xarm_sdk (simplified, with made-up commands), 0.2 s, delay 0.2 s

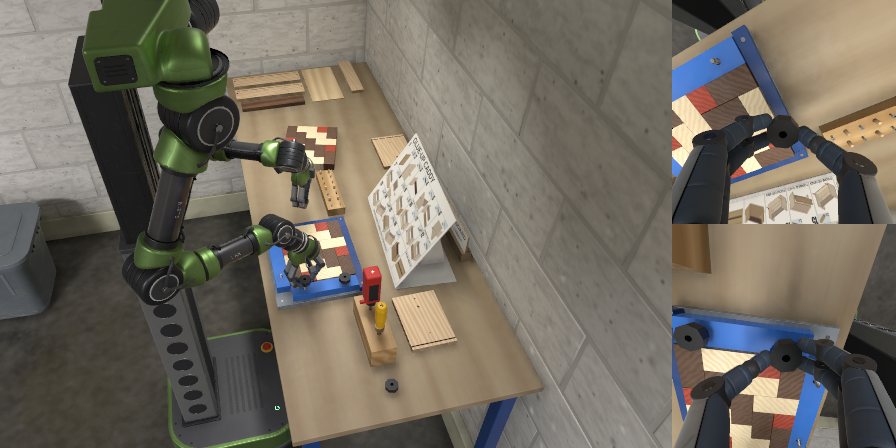R 282 -131 93, 0 -1 -100, -97 -23 0, 24, tips 0 -20 144, 12 22 146, -12 21 146. L 331 157 137, 1 0 -100, 50 87 0, 25, tips 0 22 145, 12 -21 146, -12 -21 146. Base. Camera 126 -1196 1345, 16 70 -69, 97 -22 0
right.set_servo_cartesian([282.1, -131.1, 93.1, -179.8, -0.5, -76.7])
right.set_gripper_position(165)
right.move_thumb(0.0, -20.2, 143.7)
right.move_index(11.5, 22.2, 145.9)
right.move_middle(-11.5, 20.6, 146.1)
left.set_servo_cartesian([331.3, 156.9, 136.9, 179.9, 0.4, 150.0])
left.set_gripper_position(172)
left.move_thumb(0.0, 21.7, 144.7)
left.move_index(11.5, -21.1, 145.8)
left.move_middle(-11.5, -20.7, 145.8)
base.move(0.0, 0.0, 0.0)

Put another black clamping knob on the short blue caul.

right.set_servo_cartesian([279.9, -128.8, 86.1, -179.6, 0.1, -74.3])
right.set_gripper_position(65)
right.move_thumb(0.0, 2.6, 133.7)
right.move_index(11.5, 1.5, 138.8)
right.move_middle(-11.5, 1.0, 139.1)
left.set_servo_cartesian([331.6, 156.9, 136.9, 179.9, 0.4, 150.0])
left.set_gripper_position(70)
left.move_thumb(0.0, 6.8, 139.7)
left.move_index(11.5, -8.2, 141.1)
left.move_middle(-11.5, -8.7, 141.8)
